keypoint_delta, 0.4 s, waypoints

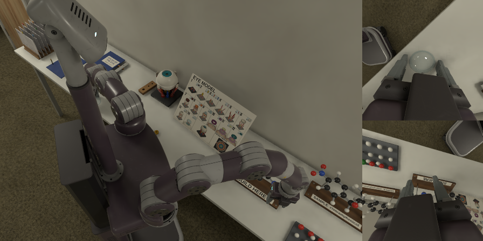R 424 1044 387, 1 100 1, -97 0 24, 52. L -481 1262 1090, 0 100 -1, 0 1 100, 76. Base. Camera 1275, 3 80 60, 100 -4 0

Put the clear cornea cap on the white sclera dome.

R499499501501501500501501500 L500497501499501493500500502 B500500500
